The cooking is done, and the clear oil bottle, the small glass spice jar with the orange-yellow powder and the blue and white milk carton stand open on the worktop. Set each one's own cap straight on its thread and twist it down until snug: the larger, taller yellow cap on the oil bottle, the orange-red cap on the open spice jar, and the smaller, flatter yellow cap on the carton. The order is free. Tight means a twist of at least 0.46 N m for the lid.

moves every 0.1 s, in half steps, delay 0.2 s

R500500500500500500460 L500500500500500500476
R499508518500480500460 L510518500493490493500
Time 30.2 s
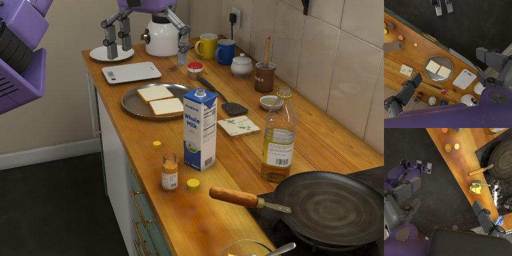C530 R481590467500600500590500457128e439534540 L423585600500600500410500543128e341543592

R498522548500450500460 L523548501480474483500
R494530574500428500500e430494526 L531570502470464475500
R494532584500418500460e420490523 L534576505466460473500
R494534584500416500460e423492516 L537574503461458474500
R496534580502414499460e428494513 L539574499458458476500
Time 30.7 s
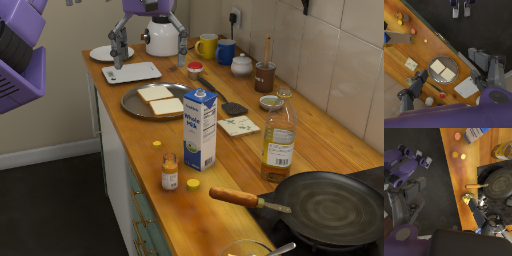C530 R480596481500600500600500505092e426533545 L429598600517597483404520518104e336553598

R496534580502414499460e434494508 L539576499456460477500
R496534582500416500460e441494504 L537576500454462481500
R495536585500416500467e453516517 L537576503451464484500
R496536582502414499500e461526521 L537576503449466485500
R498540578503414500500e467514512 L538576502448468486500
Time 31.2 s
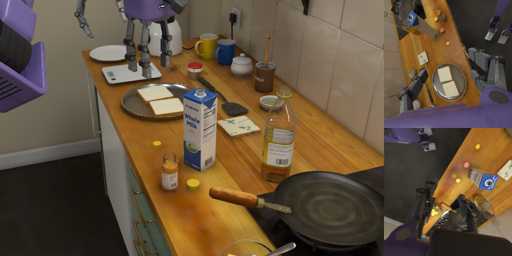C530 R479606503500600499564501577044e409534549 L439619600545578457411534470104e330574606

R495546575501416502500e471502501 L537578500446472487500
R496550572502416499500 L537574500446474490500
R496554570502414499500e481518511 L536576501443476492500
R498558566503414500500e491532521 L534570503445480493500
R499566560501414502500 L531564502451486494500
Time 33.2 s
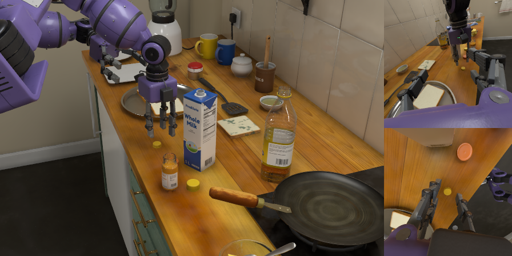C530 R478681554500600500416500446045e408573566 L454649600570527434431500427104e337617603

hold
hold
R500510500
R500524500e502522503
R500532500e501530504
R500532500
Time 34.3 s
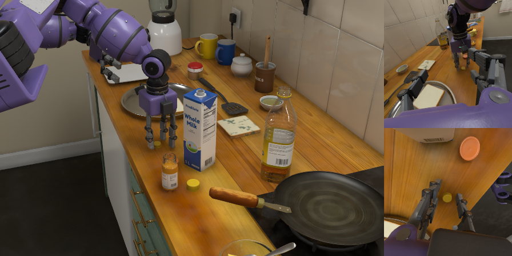C530 R478690554500600500416500446045e409583567 L454649600570527434431500427104e337617603

R500500500500500500467
hold
hold
R500478500
R502442499e496454495
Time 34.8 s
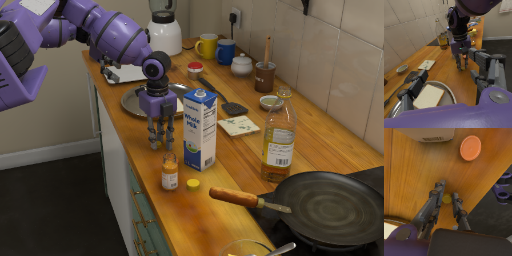C530 R478691554500600500416500446024e408583567 L454649600570527434431500427104e337617603

R502410499504500502500e490438493
R504390495504500505500e489430488
R506380495504500505500e489432485
R509378496504500505500e493436483
R508382494503498508500e492450486 L514504482
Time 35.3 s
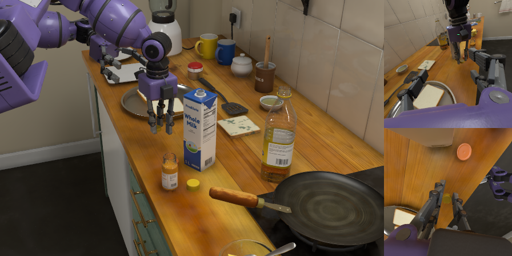C530 R479666554498600503416500446024e405567564 L454648600570527434431500427104e337617603

R509380496505494506500e495448484 L535504457
R515384489504490505500e506440478 L554512431e514504495
R526386481504488505500 L565512416e535508490
R547404466505488506500 L571512407
R572428450506486505500 L574508404500500500500
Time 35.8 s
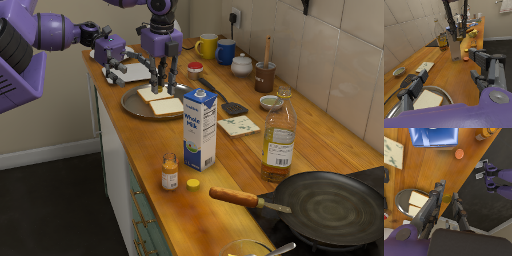C530 R481637551494600506419499442024e406551559 L462651589570527434431500427104e343619601

R589468435505486504500 L571518404
R598490431505486504500e617474457 L572512405
R597504432505486504500e617480450 L568512406
R592508433507488503500e611494449 L566510410
R575518443506490501500e589512463 L557510422
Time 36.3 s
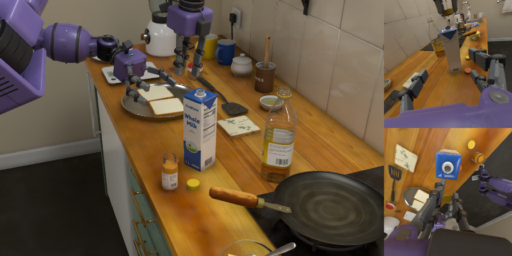C530 R503624536488599510427498432024e434541547 L482654563570527434431500428104e358622594

R553530461e562520477 L544508438
R529528482500496497500 L527504463
R508512494 L511502487
hold
hold
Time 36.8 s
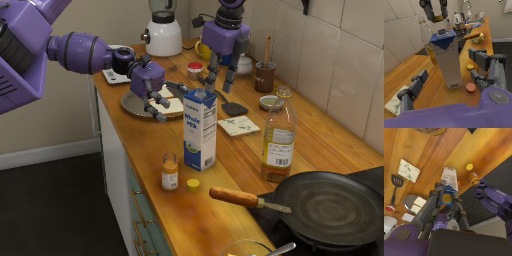C530 R518629524486598513432500426024e449544541 L494656546570528434431500427104e368623587

L502500496
R501502502 L520504480
L540508463
L549510455
L547508456
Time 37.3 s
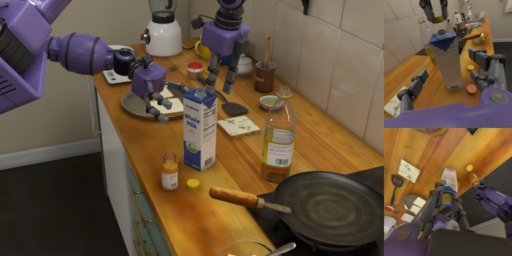C530 R517629525487598513432500426024e449544541 L497656543570527434431500428104e372623583

L537506463
L527506473
L513504488
L505500496
hold
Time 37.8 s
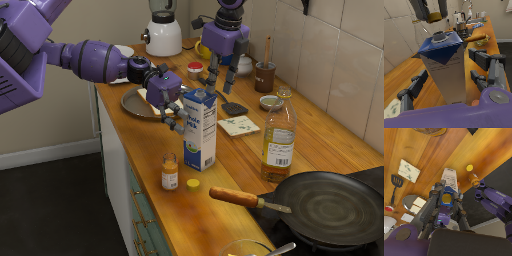C530 R518629524486598513432500426024e449544541 L507658533570527434431500428104e381624574

L500500500500500500460
hold
hold
hold
hold
hold
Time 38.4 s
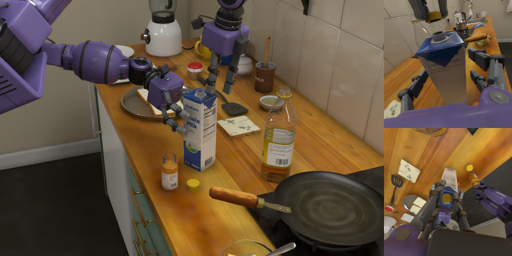C530 R518629524486598513432500426024e449544541 L507658533570527434431500427091e381624574

hold
hold
L500500500500500500496
hold
hold
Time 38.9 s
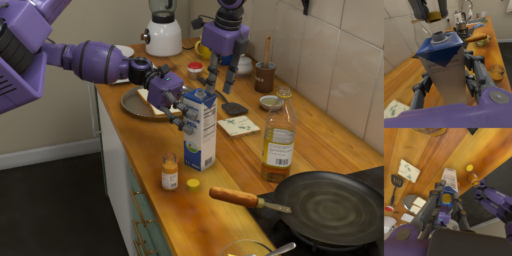C530 R518629524486598513432500426024e449544541 L507658533570527434431500427067e381624574

hold
hold
hold
R494506502504500505500
R488512507507500510500
R484514509
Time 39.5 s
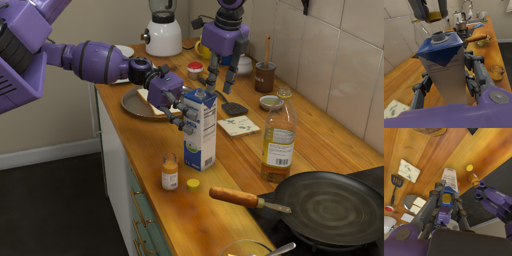C530 R517630525484598514432500426024e450544540 L507658533570527434431500427067e381624574

R482514513
R482510516
R486504515
R488502511501500502500 L500500500
R490502510
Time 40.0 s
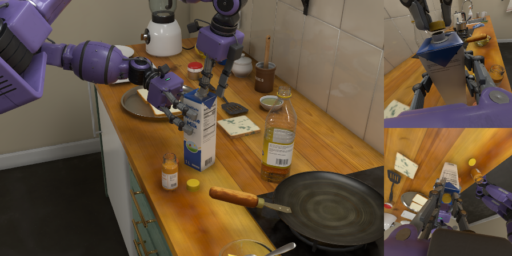C530 R513633528482597516432500426024e448544542 L507658533570527434431500427067e381624574

R495500506
R497500502499500498500
R497500502493500490500
R495502504484500482500
R495500506479500478500
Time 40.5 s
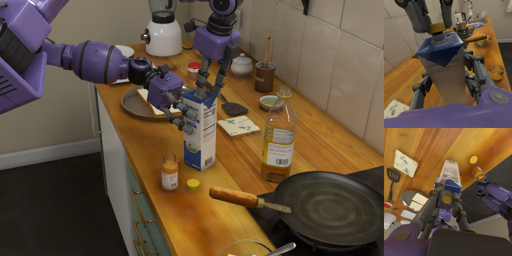C530 R511633530487598512432500427024e444544544 L507658533570528434431499427066e381624575

R495500506479500478500
R498502501488500487500
R503504498496500495500
R505504496
hold
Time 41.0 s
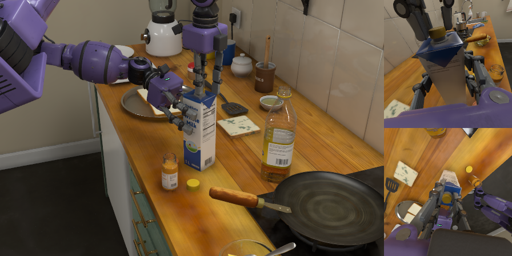C530 R510634530500600500432500427024e433548552 L507658533570528434431499427066e381624574

hold
R499502498500522500500 L500500500
R496502495500548500500
R495502494500570500500
R491502494498584501500
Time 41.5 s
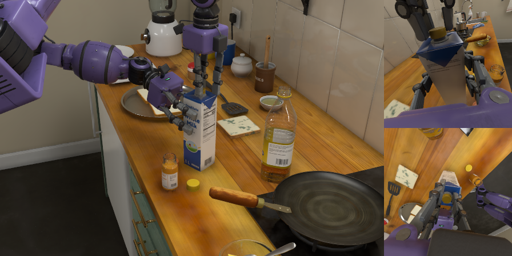C530 R510634530499600501420500440024e433549553 L507658533570528434431499428066e381624574

R490502497497592500500
R490502500497594500500
R490502500498594501500
R490504500500592500500
R490504503500592500500
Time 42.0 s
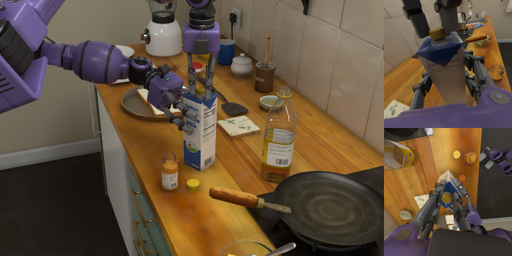C530 R507634529500600501402499520024e430557557 L507658533570528434431499428066e381624574

R490502507498594501500e488522511
R493502507498594501500
R494502509498594501500
R494502509498592501500
R497502510500592500500
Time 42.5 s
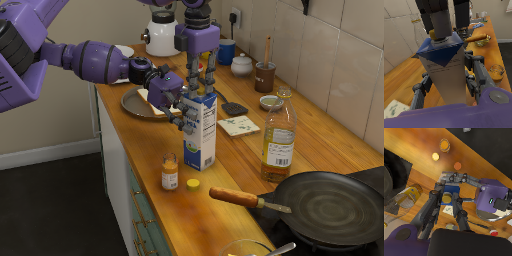C530 R505634531500600501454499589024e427564561 L507658533570528434431499428066e381624574

R500502510500594500500
R501502512498594501500e495518506
R503502510498592501500
R504502509500592500500
R506502508500594500500
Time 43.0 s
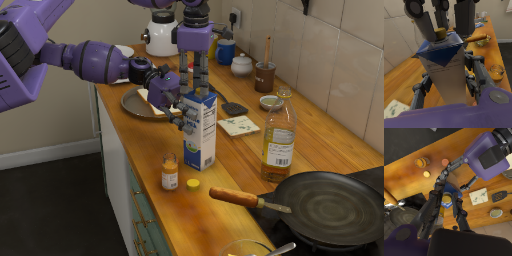C530 R505634534500600500539500592024e426570562 L507658534570527434431499427066e381624575

R507502507500594500500
R509502506500594500500e510514500
R511502505500594500500e512512499
R511502502500592500500e512514499
R513502501500590500500e512514499
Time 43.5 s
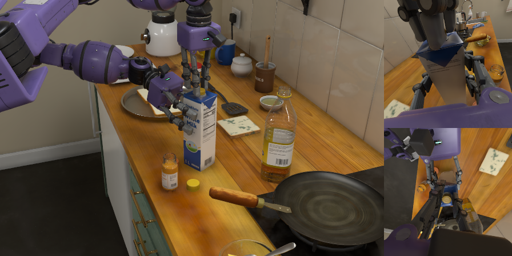C530 R507634536500600500596500528024e427575563 L507658533570528434431499428066e381624574

R512502499500586500500e512512499
R509502499500576500500
R508502497500564500500
R508502497500556500500
R505502496500548500500
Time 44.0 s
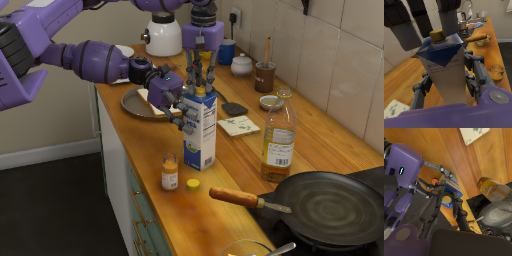C530 R510634535500600500589500455024e430578563 L507658533569528434431499428066e381624574

R505502496500540500500 L500500500502498499500
R503502498500534500500
R503502498500528500500 L500500500
R503502498500518500500
hold
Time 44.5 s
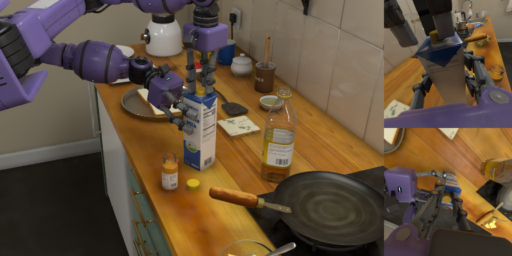C530 R511634535499600500568500427024e432580562 L507658533569528433431500428067e382624574

hold
hold
L500500500500500500500
hold
hold
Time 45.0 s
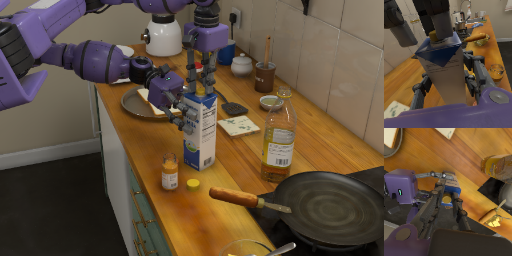C530 R511634535499600500566500425024e432580562 L507658533568528432429500429067e382624573

hold
L500500500500496500537
hold
hold
hold
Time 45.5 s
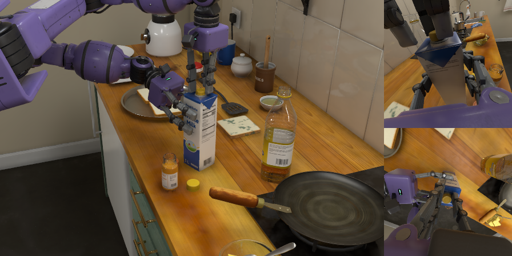C530 R511634535499600500566500425024e432580562 L507658533568528432429500429067e382624573

hold
L500502503500498500500
hold
hold
L493498507500498500500
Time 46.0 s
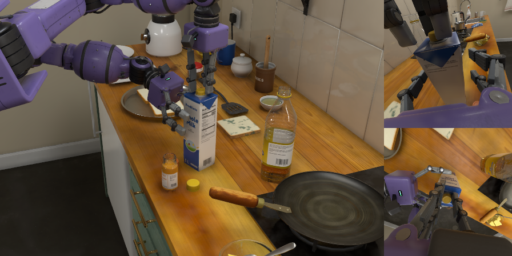C530 R511634535499600500565500424024e432580562 L507658533569528433430500429104e382624574

R500498500 L468494528500496500500
R501496502 L439496539500494500472
R505492504 L412506532497492500500
R511490505 L399522507496490498500
R517492507 L401538476496484495500
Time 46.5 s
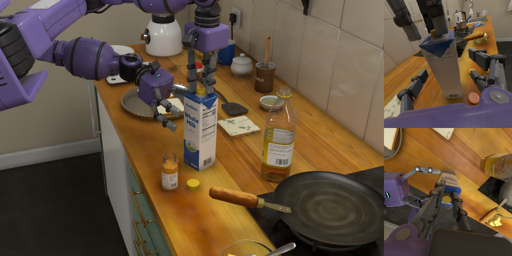C530 R512634535499600500565500424024e433579562 L492659540573527437435500424101e368625586

R520496508 L411548449496482495500
R522500506 L417552437496482495500
R519498506 L421552436496480495500
R511500505 L424552439496480495500
R502502503 L431546446496484495500
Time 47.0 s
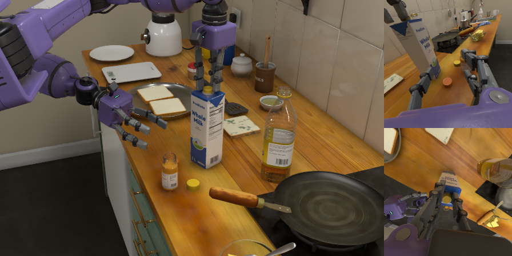C530 R517634537499600500565500424024e437579561 L468672526585522452450500413076e345634594

R500502500 L443538455496486495500e455556479
R500500500 L462526468498490497500e466546480
L483512483e483522487
R500500500 Le496504498
hold
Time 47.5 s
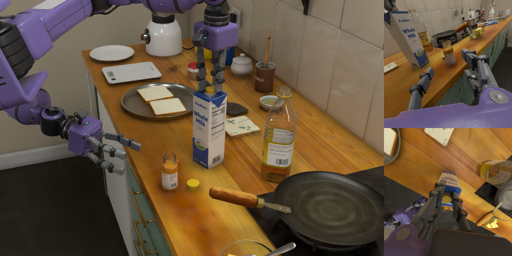C530 R517634537499600500565500424024e437580561 L457679518590519460459500409076e335646590

L500502500
R500496500
hold
hold
hold
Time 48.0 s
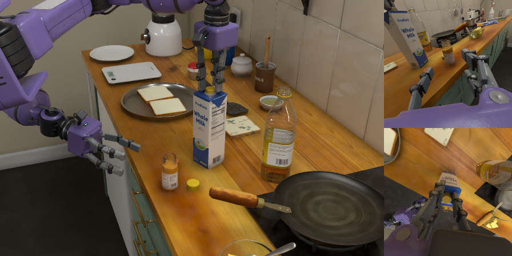C530 R517634537499600500565500424024e437580561 L457680518589519459458500409076e335646590

R499500498500500500518
hold
hold
R500500500
hold
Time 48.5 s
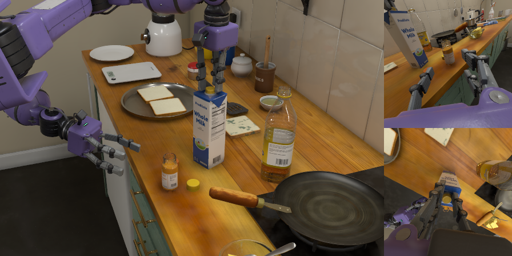C530 R517634537499600500565500424025e437580561 L457680518589519459458500409076e335646590

hold
hold
hold
R498492501
R492464503
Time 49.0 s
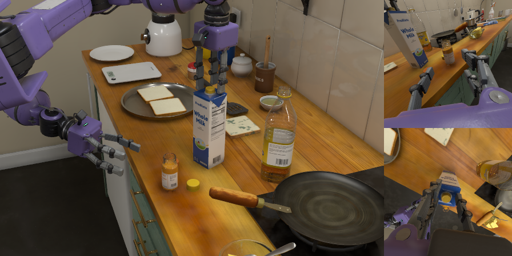C530 R517634537499600500565500424042e437580561 L457680518589519459458500409076e335646590

R476440505499500498514
R438446510
R402468512
R385492502
R390516488500492500500e403510516
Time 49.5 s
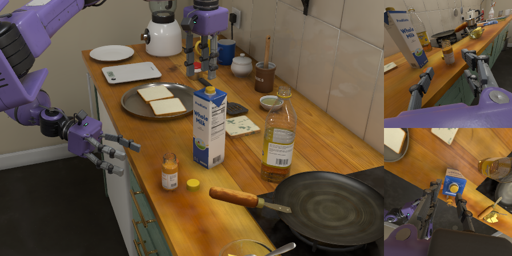C530 R505623539500600500565499424051e425575564 L457680518589519459458500409076e335646589

R420556482500462503500e428538513
R451592481500432503500e464588511
R479614485498416501500e486602508
R496618488498412501500
R502614489500412500500
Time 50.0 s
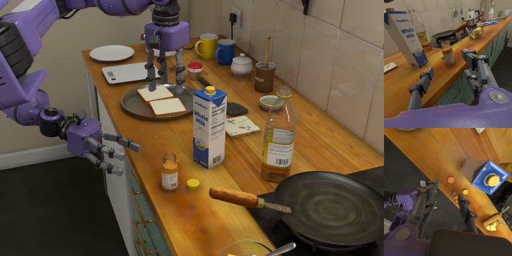C530 R486641536501600500592499460056e408591567 L457680518589519459459500409076e335646590

R501614487500414500500
R500610490500416500500
R501604492500424500500
R501588494500446500500
R500564497502470499500
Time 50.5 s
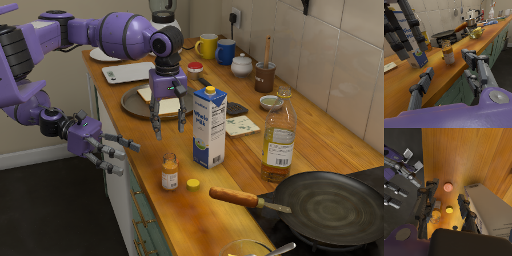C530 R486672533500600500593500537056e409611565 L457680518589519459459500409076e335646590

R500532500502488499500
R500510500
hold
hold
R500514497
R500528497
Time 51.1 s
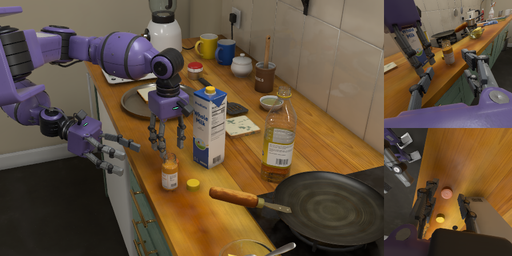C530 R487681533500600500587500550056e408617564 L457680518589519459458500409076e335646590

R500534497
R500530500
R500524500497500500500
R500518500497500500460
R500510500500500500460
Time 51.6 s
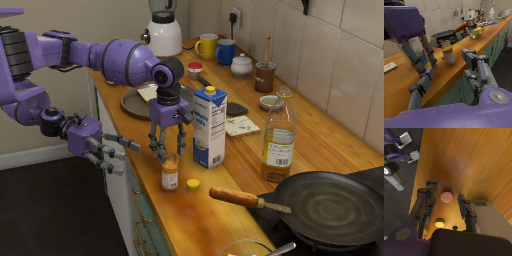C530 R487688532500600500587500549056e408621563 L457680518589519459458500409076e335646590

R500502500500500500460
R502500499500500500460
R500500500500500500460
R500500500500500500490
R500494500500498500490
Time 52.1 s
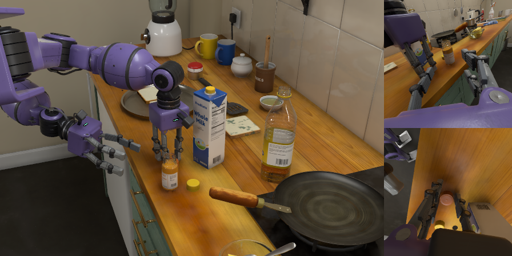C530 R487689532500600499587500549037e408622562 L457679518589519459458500409076e335646590

R500468500502494499490e502476506
R500436497503486500500
R500412497503458500500
R500406493503430500500
R501402492504418499500
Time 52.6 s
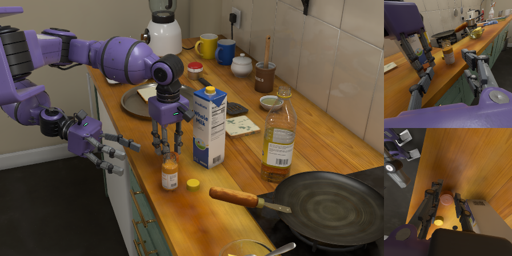C530 R487680532500600501582499558036e409616564 L457679518589519459458500409076e335646589

R501400492506416498500e524448510
R500400490506416498500e524416512
R502402486506418498500e524392510
R503408473505416496500e527392503
R504418455505416494500e536414496
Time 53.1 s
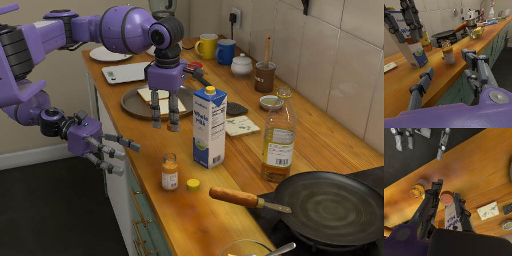C530 R487652529500600506518494598036e414597567 L457679518589519459458500409076e335646589

R505440432507416493500e555438490
R506464414507416493500e567422481
R506492406505418494500e576428472
R506514406506416491500e584456466 L505500496
R506540414505416489500 L528508487
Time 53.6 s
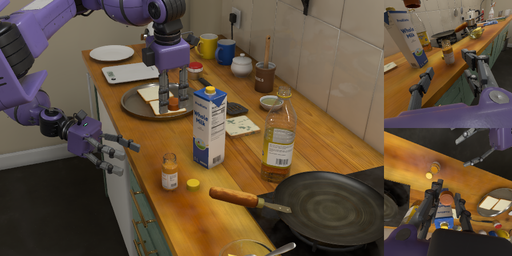C530 R488636512499599513442489581036e430575562 L457680518589519459458500409076e335646589

R506562426505418486500 L556514474
R506578446505418486500 L580518464
R503584460505422486500 L591522459
R501574474505440489500 L582518463
R499558486503460493500e524552492 L566512469501502502500
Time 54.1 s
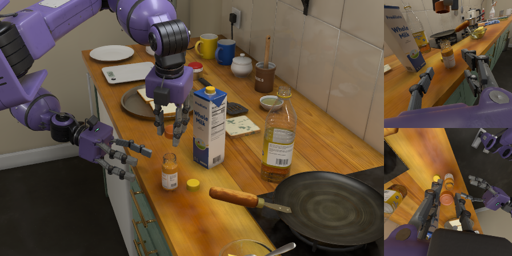C530 R489651493498598518401495516036e451579554 L471683512589519459458500409076e350650580

R499532496501478494500e507542500 L550508476
R500510500 L537504483500500500460
R500500500500500500500 L521500492500500500460
L505502496500500500460
hold
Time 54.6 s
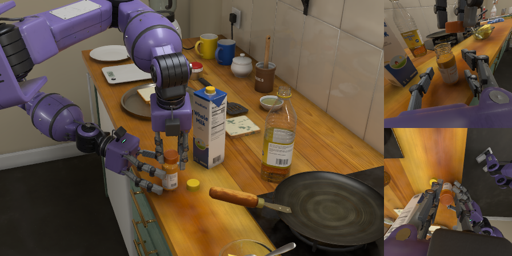C530 R489661490499598519401501490036e454587553 L486685504589519458457500410076e361652572

L498500501500500500460
L498500501500500500460
L500500500500500500490
L500500500500500500490
L500500500500500500490
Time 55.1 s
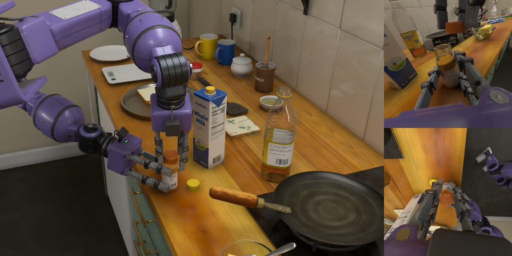C530 R489662490498598519400500490036e454587553 L486685504589519458457500410041e361652572

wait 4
R497504512
R495510524
R494512529497500500500
R496512525
R498510521500500500500
